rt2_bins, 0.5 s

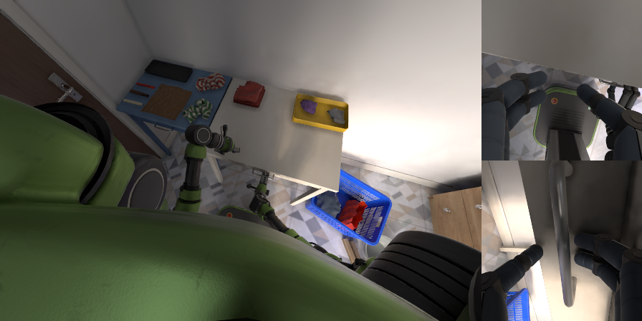R 425 -28 684, 98 0 -21, 21 0 98, 34, tips 0 -30 146, 12 22 144, -12 21 144. L 402 185 913, 27 0 -96, 14 -99 4, 33, tips 0 26 146, 12 -24 147, -12 -24 147. Base. Camera 85 18 1610, 37 12 -92, 31 -95 0

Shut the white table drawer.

0 128 128 128 128 128 128 137 128 128 128 128 134 129 128 134 129 128 128 128 128 128 128 189 128 128 128 128 128 128 128 128 128 128 128 128
